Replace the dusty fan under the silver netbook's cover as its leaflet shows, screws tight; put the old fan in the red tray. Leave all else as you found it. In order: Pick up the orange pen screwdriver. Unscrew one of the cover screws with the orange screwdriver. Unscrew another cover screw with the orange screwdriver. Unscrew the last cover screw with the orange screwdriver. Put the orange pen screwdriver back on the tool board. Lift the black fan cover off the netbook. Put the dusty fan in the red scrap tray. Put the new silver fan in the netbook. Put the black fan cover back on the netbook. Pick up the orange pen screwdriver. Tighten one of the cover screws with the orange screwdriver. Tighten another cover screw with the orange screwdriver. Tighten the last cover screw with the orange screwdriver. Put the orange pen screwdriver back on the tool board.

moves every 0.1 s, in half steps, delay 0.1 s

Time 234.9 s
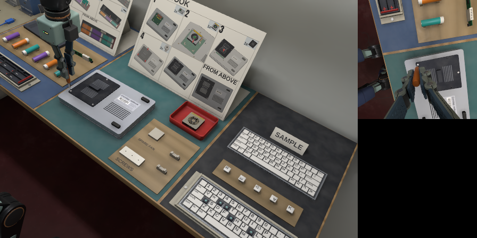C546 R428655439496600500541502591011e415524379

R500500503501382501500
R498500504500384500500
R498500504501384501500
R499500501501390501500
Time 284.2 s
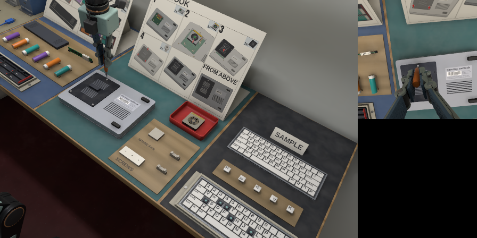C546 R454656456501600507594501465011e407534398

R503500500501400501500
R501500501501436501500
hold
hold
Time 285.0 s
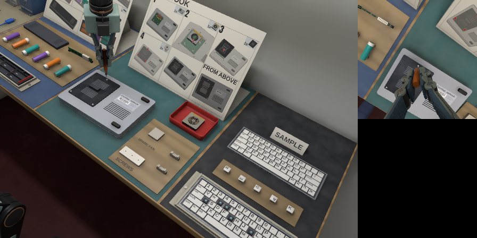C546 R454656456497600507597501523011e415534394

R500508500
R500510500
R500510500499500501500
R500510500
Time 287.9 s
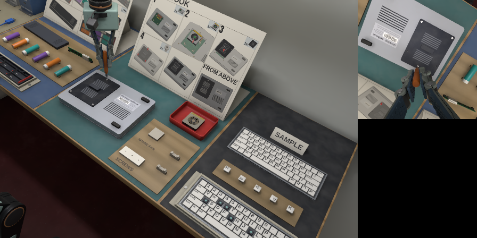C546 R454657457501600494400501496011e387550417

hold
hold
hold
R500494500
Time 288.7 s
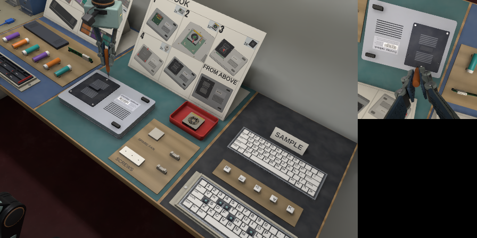C546 R458653454501600493400501503011e387550417

R568492426501418501500
R569496425500414500500
R572496422500412500500
R571494424500412500500
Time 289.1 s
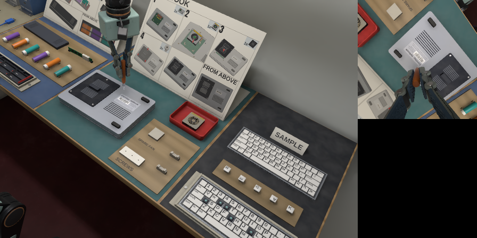C546 R473652438504600495417501444011e398541409

R571494424500414500500e556474454
R571496424500414500500e557480453
R571496424500412500500
R570496422500412500500
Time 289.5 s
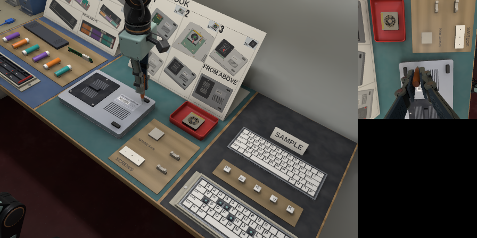C546 R488651421506600499469501405011e411536398

R571494424501412501500
R569494425501412501500
R571494424500412500500
R571496424501414499500
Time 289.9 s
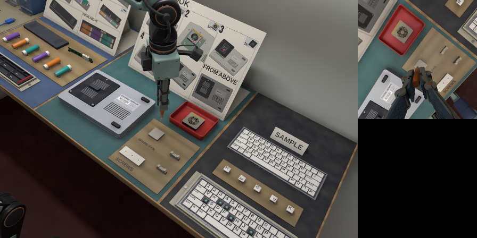C546 R504649404505600503535501406011e425534385

R565502429503420497500
R552522450510440488500
R534540472518462481500
R516540491519482480500
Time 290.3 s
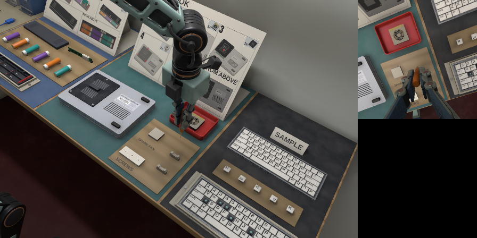C546 R516652390508599511577501436011e437536372

R506532500516494485500
R500516503509500492500
hold
R499500501
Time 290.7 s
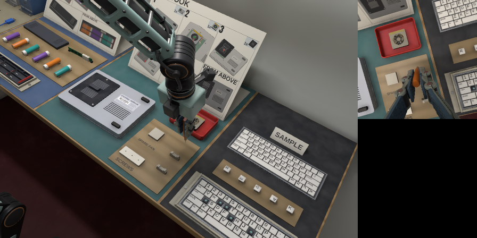C546 R518658390516596521580499440011e440535364

hold
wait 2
R500506500
R500514500
R500522500
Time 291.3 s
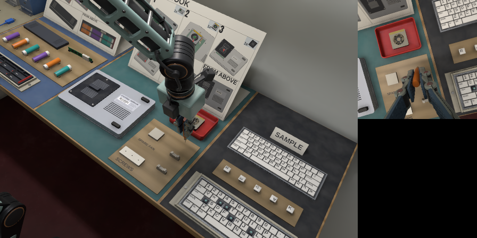C546 R518658390516597520580499440011e440535364

R500526500
R499522499
R499516499500498500506
R500508500
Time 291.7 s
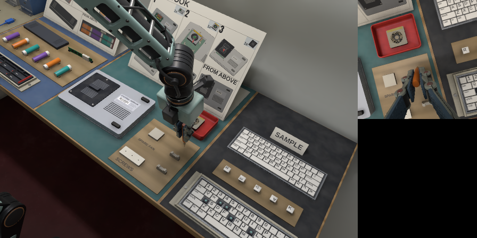C546 R518663390516597520580500440011e442537364

R500506500
R499506496499500501500
R496506493497500503500
R495508491496500504500
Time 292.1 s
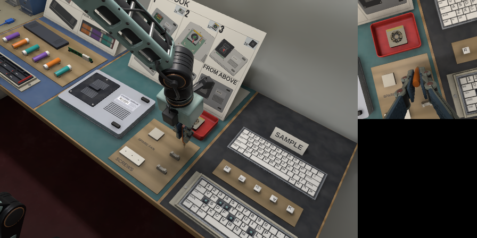C546 R518664389516597520580499440012e443537364

R493508490496500504500
R490510490494500505500
R489512488494500505500
R490512490493500504500e501508518
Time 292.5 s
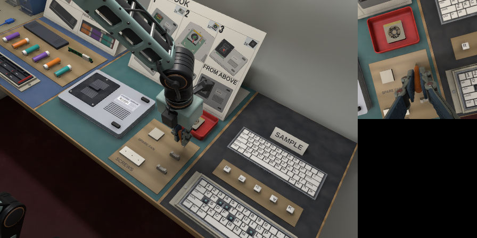C546 R516665387513598518580500440012e443538365

R492512488493500504500e499508520
R493512490494500505500
R493512490494500505500
R493512490493500504500
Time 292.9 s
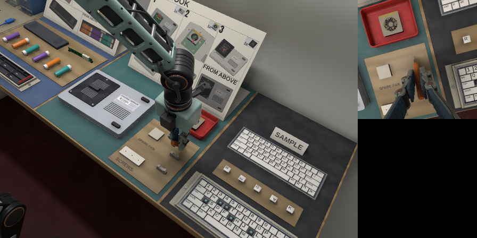C546 R514667385510599513580500440012e443539368

R492512491494500503500
R493512493496500504500
R495512494496500504500
R497512497496500504500
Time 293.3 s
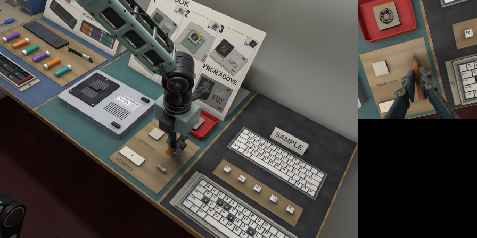C546 R513670383507599509580500440012e444541370

R497510497
R499506496497500500500
hold
R500500500499500501500
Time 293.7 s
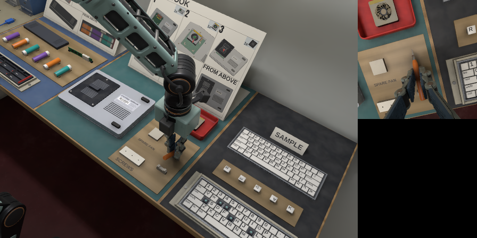C546 R512672382505600507580500440012e444542371

hold
hold
R499500499506502495500
R496498496515502489500
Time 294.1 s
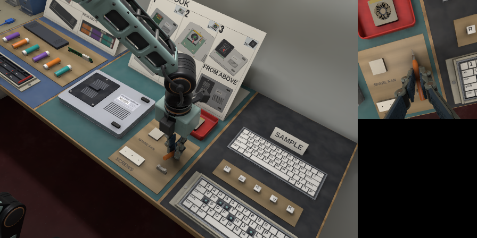C546 R512672382505600507580500440012e444543371

R496498493522500485500
R493500493525498483500
R493504493528498480500
R493506493528500480500
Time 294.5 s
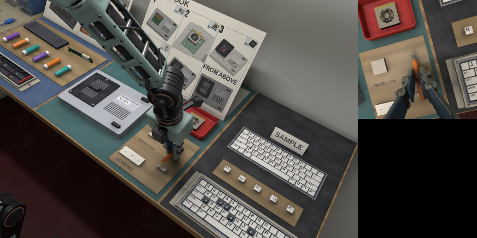C546 R511672381515597520580500440012e444537359

R495508491528500483500
R496508493526500484500e517528348
R497506494519500488500
R499506496510500493500
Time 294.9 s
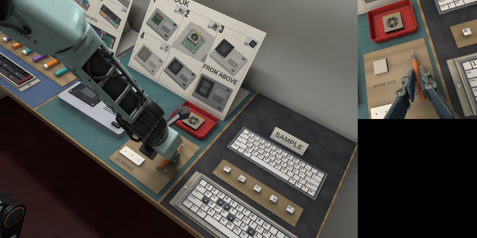C546 R510674379528588537580500440012e447539331

hold
hold
hold
R500500500500500500514
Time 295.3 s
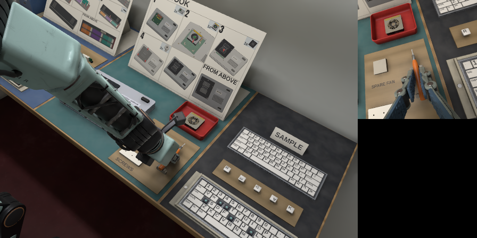C546 R509675379531586541580500440012e448542321

hold
hold
hold
hold
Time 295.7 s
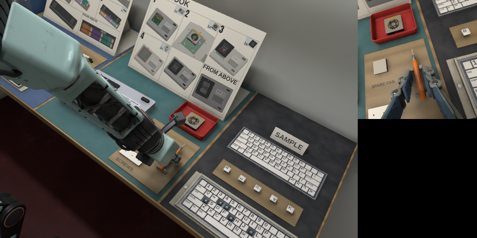C546 R510675379531586541580500440026e448542321

R500490500
R499478501
R497458500496500501500
R499438499491500505500
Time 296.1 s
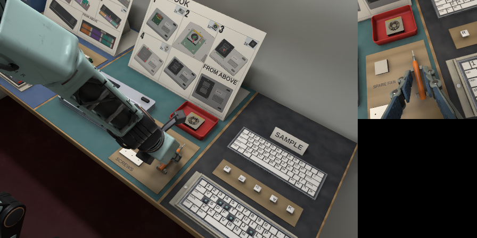C546 R509673379531586541580500440026e447540322

R500436500485498511500
R500446500480498516500
R500456500475500520500
R499462499471502522500
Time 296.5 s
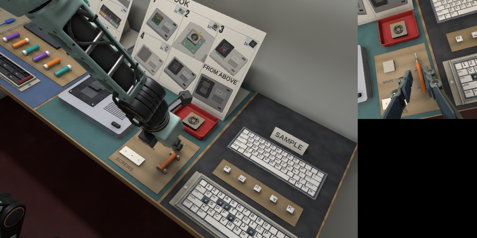C546 R509661378526590535580500441026e437529344

R499466496468500521500
R500466497468500521500
R502470496469500520500
R500474497474500516500
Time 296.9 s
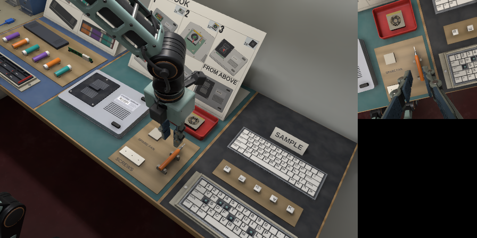C546 R509652378509599513580501440026e434529362

R500482497481500512500
hold
hold
hold
